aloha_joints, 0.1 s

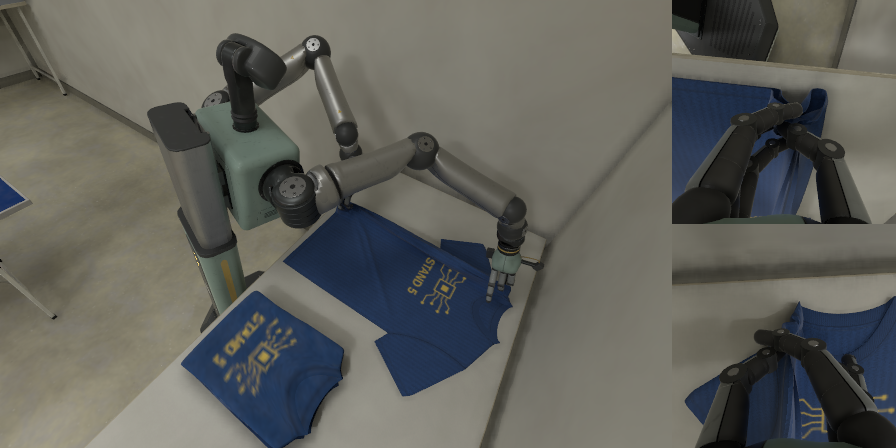R joints 105 6 116 69 50 20 -16, 600 -623 60, 11 -29 -95, -92 -39 1, 0, tips 0 -6 144, 23 -21 135, 0 12 147, -23 78 145. L joints 119 -4 -116 113 -53 16 48, 377 -66 54, 2 0 -100, 93 37 2, 0, tips 0 1 142, 23 10 139, 0 -16 147, -23 7 143. Torso joints 624. Base. Camera -225 -767 942, 43 53 -74, 82 -56 7
[2.086, -0.076, -2.029, 1.975, -0.931, 0.271, 0.836, 0.00, 0.000, 0.001, 0.142, 0.023, 0.010, 0.139, 0.000, -0.016, 0.147, -0.023, 0.007, 0.143, 1.830, 0.103, 2.030, 1.205, 0.866, 0.352, -0.279, 0.00, 0.000, -0.006, 0.144, 0.023, -0.021, 0.135, 0.000, 0.012, 0.147, -0.023, 0.078, 0.145, 0.624, 0.000, 0.000, 0.000]

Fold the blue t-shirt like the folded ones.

[2.096, -0.074, -2.010, 1.987, -0.940, 0.282, 0.852, 0.00, 0.000, -0.022, 0.125, 0.023, 0.012, 0.139, 0.000, 0.005, 0.139, -0.023, 0.015, 0.138, 1.844, 0.103, 2.014, 1.223, 0.878, 0.352, -0.293, 0.00, 0.000, 0.021, 0.125, 0.023, -0.020, 0.135, 0.000, -0.017, 0.133, -0.023, 0.079, 0.145, 0.624, 0.000, 0.000, 0.000]
